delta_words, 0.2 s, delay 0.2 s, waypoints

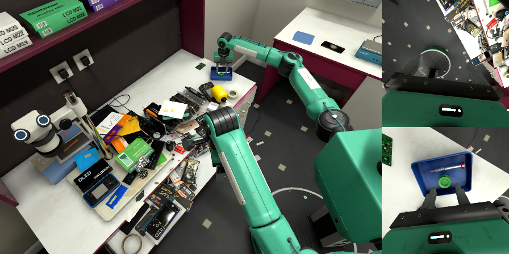R 168 940 1141, 0 100 0, 100 0 -8, 46. L 64 665 351, 0 100 0, -9 0 100, 110. Camera 1089, -2 80 60, 100 3 0

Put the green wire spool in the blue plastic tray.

R right 17 up 64 near 25 tipaway 0 open 48 L right 0 tipaway 0
